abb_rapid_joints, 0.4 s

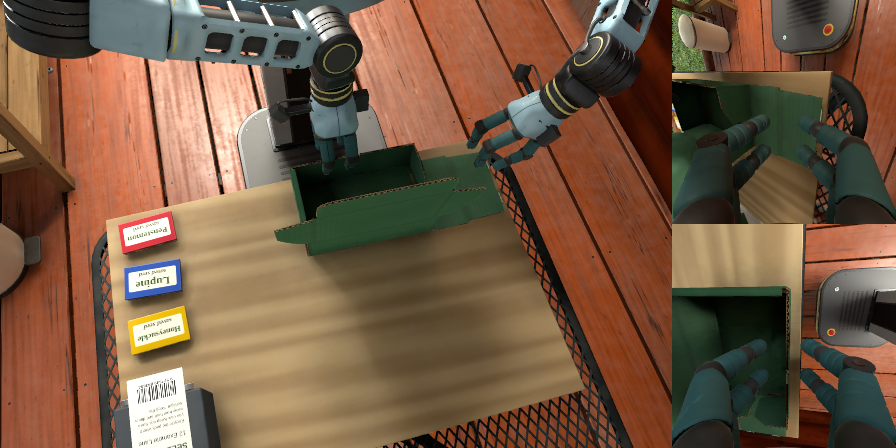R joints 120 20 -114 125 -81 66 99, 344 -28 835, 14 -1 -99, -99 1 -14, 35, tips 19 -26 131, 19 26 131, -19 26 131, -19 -26 131. L joints 111 80 -122 119 -64 61 117, 393 225 814, -1 -53 -85, 1 85 -53, 28, tips 18 22 131, 19 -22 131, -19 -22 131, -19 22 131. Torso joints 565. Base. Camera 773 -133 1560, -39 10 -92, 24 97 0
T_ROB_R: MoveAbsJ [120.4,20.2,-114.4,124.9,-81.0,65.5,98.9], vmax, fine, tool0;
T_ROB_R: g_MoveTo 35.2;
T_ROB_R: Set_thumb [18.5,-25.6,130.9];
T_ROB_R: Set_index [18.6,25.9,131.2];
T_ROB_R: Set_middle [-18.6,26.1,131.1];
T_ROB_R: Set_ring [-18.6,-25.6,130.9];
T_ROB_L: MoveAbsJ [111.3,80.1,-122.3,119.3,-64.0,60.9,117.4], vmax, fine, tool0;
T_ROB_L: g_MoveTo 28.3;
T_ROB_L: Set_thumb [18.3,22.2,130.8];
T_ROB_L: Set_index [18.6,-22.3,131.0];
T_ROB_L: Set_middle [-18.6,-22.4,130.8];
T_ROB_L: Set_ring [-18.6,22.4,130.7];
Set_torso [565.2];
Set_base [0.0,0.0,0.0];

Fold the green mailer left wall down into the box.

T_ROB_R: MoveAbsJ [118.5,19.6,-116.3,124.6,-83.4,63.8,99.6], vmax, fine, tool0;
T_ROB_R: g_MoveTo 25.5;
T_ROB_R: Set_thumb [18.5,-20.5,130.9];
T_ROB_R: Set_index [18.6,20.6,131.2];
T_ROB_R: Set_middle [-18.6,21.0,131.1];
T_ROB_R: Set_ring [-18.6,-20.6,130.9];
T_ROB_L: MoveAbsJ [110.0,82.4,-122.5,117.9,-61.5,60.5,112.4], vmax, fine, tool0;
T_ROB_L: g_MoveTo 28.0;
T_ROB_L: Set_thumb [18.3,22.1,130.8];
T_ROB_L: Set_index [18.6,-22.3,131.1];
T_ROB_L: Set_middle [-18.6,-22.2,130.4];
T_ROB_L: Set_ring [-18.6,23.1,130.3];
Set_base [-0.1,-0.2,0.0];
